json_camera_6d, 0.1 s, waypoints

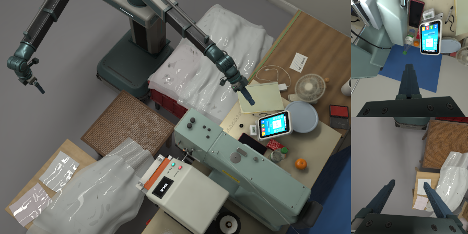R -729 -157 1755, -2 36 93, 81 56 -20, 80. L 372 -71 1624, 60 74 30, 45 -62 64, 0. Camera 2582, 2 -36 -93
{"right": {"position": [-0.729, -0.157, 1.755], "rotation": [0.589, -0.751, 0.298, 0.808, 0.555, -0.196], "gripper": 0.080}, "left": {"position": [0.372, -0.071, 1.624], "rotation": [-0.660, 0.252, 0.708, 0.449, -0.622, 0.641], "gripper": 0.000}}

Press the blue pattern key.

{"right": {"position": [-0.730, -0.139, 1.802], "rotation": [0.589, -0.751, 0.299, 0.808, 0.555, -0.197], "gripper": 0.080}, "left": {"position": [0.371, -0.053, 1.671], "rotation": [-0.651, 0.257, 0.714, 0.456, -0.620, 0.639], "gripper": 0.000}}
